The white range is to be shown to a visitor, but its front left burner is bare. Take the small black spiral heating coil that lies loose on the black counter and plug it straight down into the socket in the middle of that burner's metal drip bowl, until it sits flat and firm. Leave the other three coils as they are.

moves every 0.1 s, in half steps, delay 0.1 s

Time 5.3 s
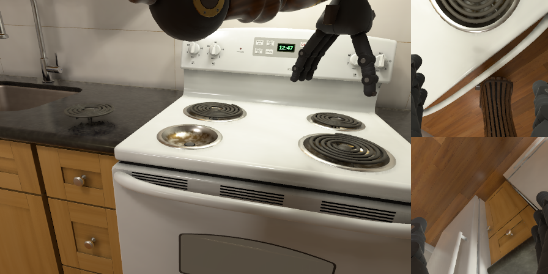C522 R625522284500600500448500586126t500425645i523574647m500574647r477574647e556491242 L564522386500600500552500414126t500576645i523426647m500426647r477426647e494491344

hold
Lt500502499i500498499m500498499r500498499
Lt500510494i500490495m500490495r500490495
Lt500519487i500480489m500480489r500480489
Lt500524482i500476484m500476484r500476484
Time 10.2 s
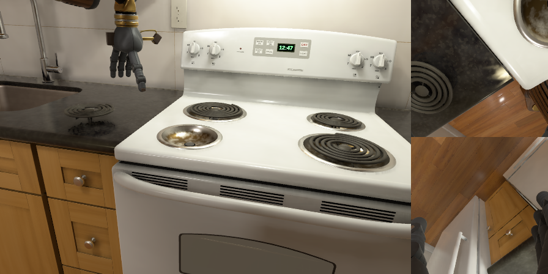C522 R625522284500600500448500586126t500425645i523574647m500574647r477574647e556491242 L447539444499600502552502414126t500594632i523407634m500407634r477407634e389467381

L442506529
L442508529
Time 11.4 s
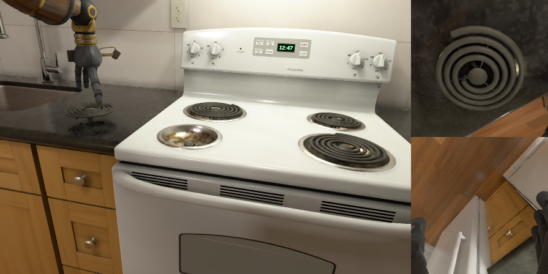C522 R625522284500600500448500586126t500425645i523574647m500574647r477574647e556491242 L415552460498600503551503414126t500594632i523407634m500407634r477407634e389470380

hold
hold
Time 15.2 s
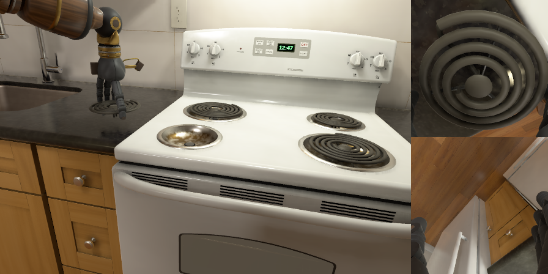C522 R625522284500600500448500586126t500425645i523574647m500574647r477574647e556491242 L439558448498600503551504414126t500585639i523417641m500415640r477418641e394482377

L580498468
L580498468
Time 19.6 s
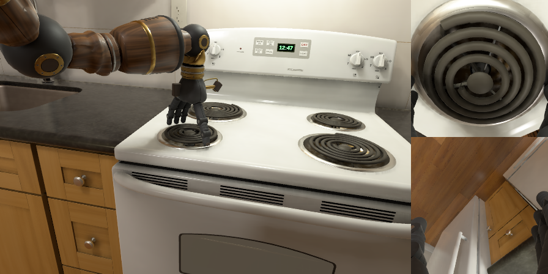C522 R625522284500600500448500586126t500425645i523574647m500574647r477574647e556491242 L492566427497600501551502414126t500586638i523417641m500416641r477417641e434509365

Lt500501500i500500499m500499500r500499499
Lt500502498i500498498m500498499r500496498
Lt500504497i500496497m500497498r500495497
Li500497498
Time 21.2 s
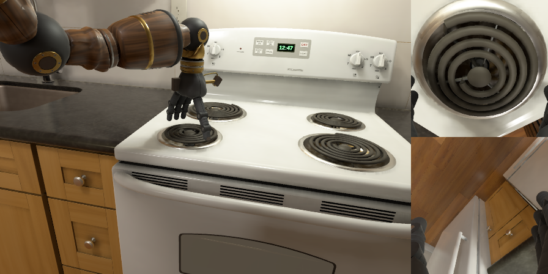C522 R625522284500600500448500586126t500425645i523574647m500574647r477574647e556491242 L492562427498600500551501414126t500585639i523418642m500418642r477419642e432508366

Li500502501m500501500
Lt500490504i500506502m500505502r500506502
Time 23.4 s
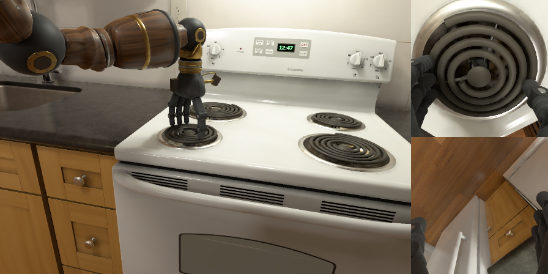C522 R625521284500600500448500586126t500425645i523574647m500574647r477574647e556491242 L492563427500600501551501414106t500563645i523439647m500439647r477439647e431508366

L498528500
L498532500
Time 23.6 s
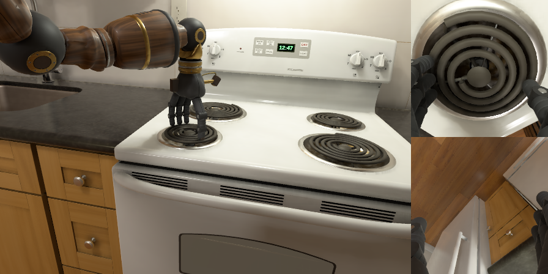C522 R625521284500600500448500586126t500425645i523574647m500574647r477574647e556491242 L492563427500600501551501414106t500563645i523439646m500439646r477439646e431508366

L498534500
L501504502
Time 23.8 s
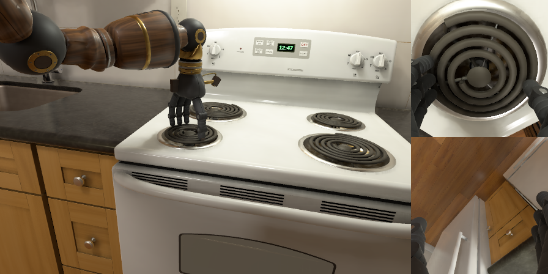C522 R625521283500600500448500586126t500425645i523574647m500574647r477574647e556491242 L492563427500600501551500414106t500563645i523439646m500439646r477439646e432508366

L500504502m500500501
hold
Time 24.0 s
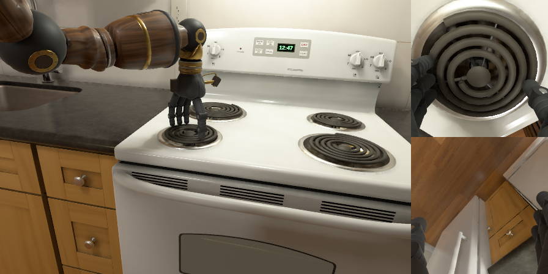C522 R625522284500600500448500586126t500425645i523574647m500574647r477574647e556491242 L493563427500600500551500414106t500563645i523439646m500439646r477438646e432508367

Li500500501
hold
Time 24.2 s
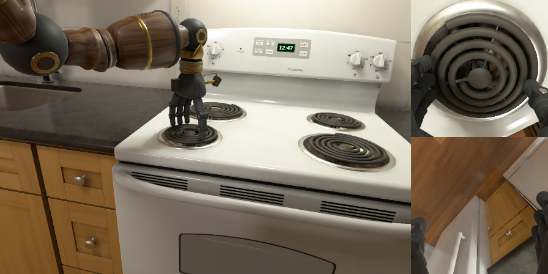C522 R625522284500600500448500586126t500425645i523574647m500574647r477574647e556491242 L493563427500600500552500414107t500563645i523439646m500439647r477439647e431508366

Lt500499500r500501500
L496502499
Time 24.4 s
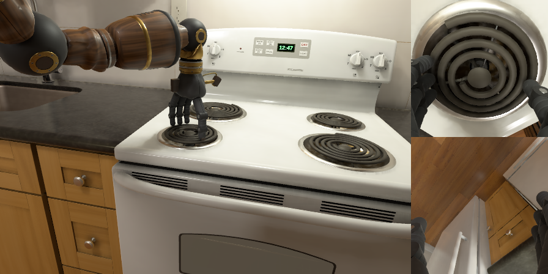C522 R625522284500600500448500586126t500425645i523574647m500574647r477574647e556491242 L492563427500600501551500414108t500563645i523439647m500438647r477438647e431508366

L496492499
L498478500t500506500i500493500m500494500r500494500
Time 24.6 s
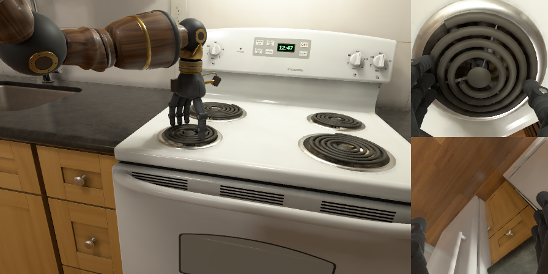C522 R625522284500600500448500586126t500425645i523574647m500574647r477574647e556491242 L492563427500600501551500414107t500563645i523439647m500438647r477439646e431508366

L500456500t500513499i500488499m500489499r500489500
L500438498t500506500i500495500m500495500r500495500
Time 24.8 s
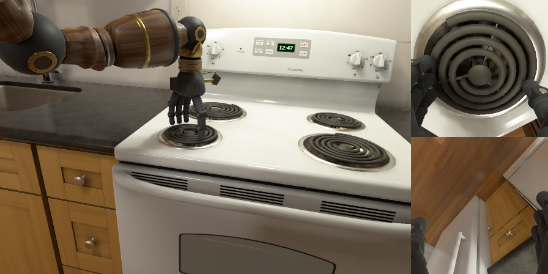C522 R625522284500600500448500586126t500425645i523574647m500574647r477574647e556491242 L492561427500600500551500414109t500564645i523437647m500437647r477438647e430508367

L499424498t500508499i500492499m500491499r500491499
L498426500t500511496i500487495m500487495r500487495
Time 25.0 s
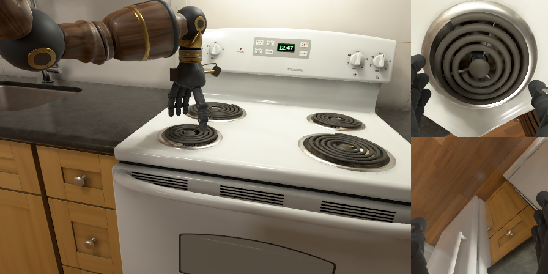C522 R625522284500600500448500586126t500425645i523574647m500574647r477574647e556491242 L492555427500600500551500414124t500572645i523430646m500430646r477430646e429506369

L500440502i500488495
L500460500t500510496
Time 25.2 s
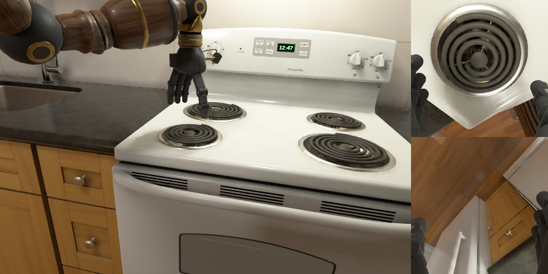C522 R625522284500600500448500586126t500425645i523574647m500574647r477574647e556491242 L492545427500600500552500414126t500577643i523422644m500422644r477422644e428503372

L500480500t500506497i500497498
hold
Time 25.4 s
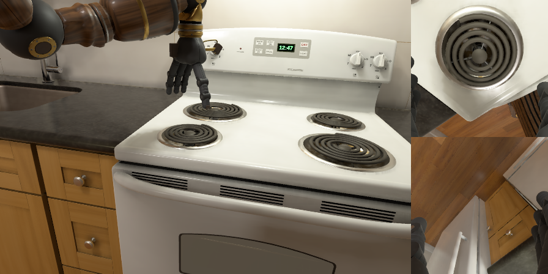C522 R625522284500600500448500586126t500425645i523574647m500574647r477574647e556491242 L492542427500600500551500414126t500581641i523418642m500418642r477419642e428502372

hold
hold
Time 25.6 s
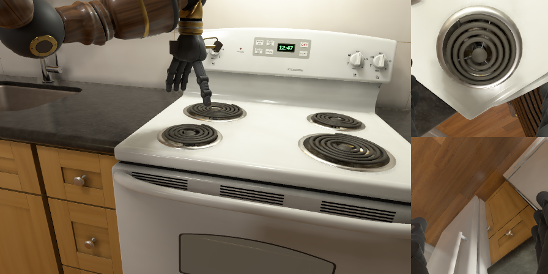C522 R625522284500600500448500586126t500425645i523574647m500574647r477574647e556491242 L492541427500600500551500414126t500584640i523418642m500417642r477418642e428502372

hold
hold
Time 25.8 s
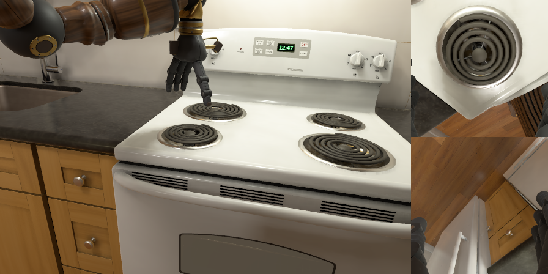C522 R625522284500600500448500586126t500425645i523574647m500574647r477574647e556491242 L492541427500600500551500414126t500585639i523417641m500417642r477418642e428502372

hold
hold
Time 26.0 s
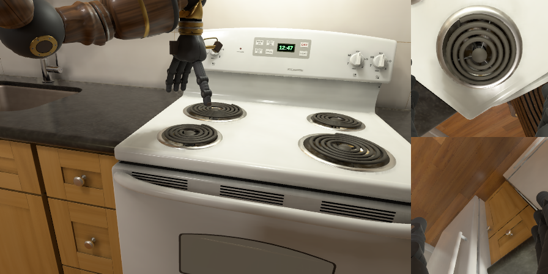C522 R625522284500600500448500586126t500425645i523574647m500574647r477574647e556491242 L492541427500600500551500414126t500585639i523417641m500417642r477418642e429502372

hold
hold
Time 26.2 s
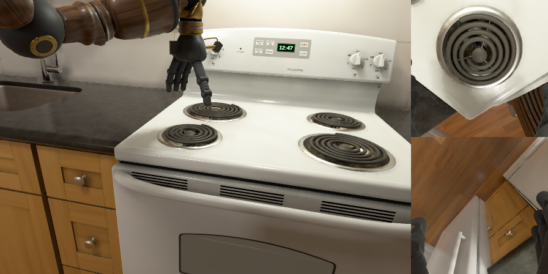C522 R625522284500600500448500586126t500425645i523574647m500574647r477574647e556491242 L492541427500600500551500414126t500585639i523417641m500417642r477418642e429502372

done
